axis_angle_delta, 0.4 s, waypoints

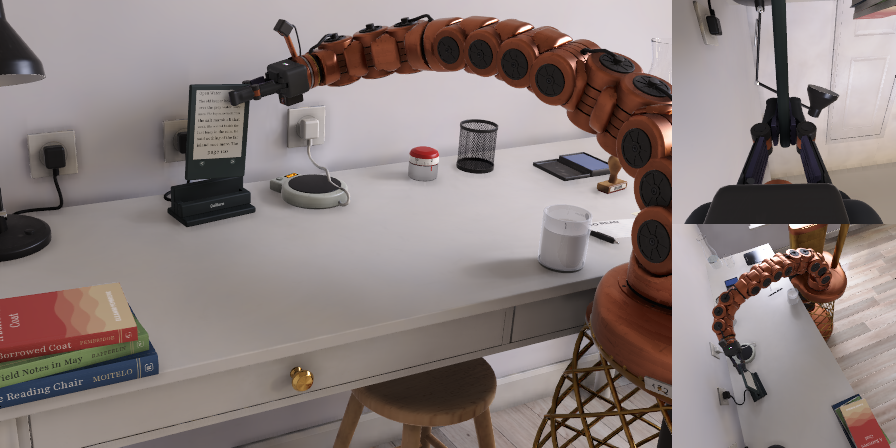R 511 -640 223, 98 11 -19, -11 99 2, 8. Camera 1045 822 636, -42 -82 -39, -90 44 3

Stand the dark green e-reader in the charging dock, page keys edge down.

position: 0.0 -1.6 -2.2; rotation: -0.46 -0.67 0.59 2.5; gripper: 0.0
